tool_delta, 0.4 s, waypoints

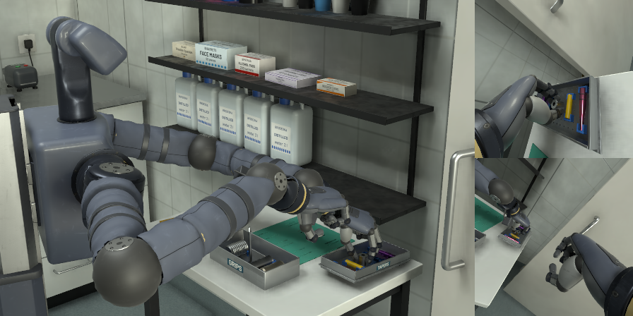R 162 568 1184, 27 94 21, 75 -34 56, 6, tips 18 32 106, 18 62 108, 7 43 74, -10 40 66, -21 39 59. L 282 752 1444, 19 97 14, -95 15 28, 14, tips 15 -31 124, 24 -60 126, 6 -59 125, -9 -40 61, -21 -39 54. Camera 1589, -1 33 94, 100 2 0

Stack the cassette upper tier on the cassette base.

R501500499500500500501t500500500i500500500m500500500r500500500l500500500 L495533435507503533486t501479493i498512496m500509496r500500498l500499497
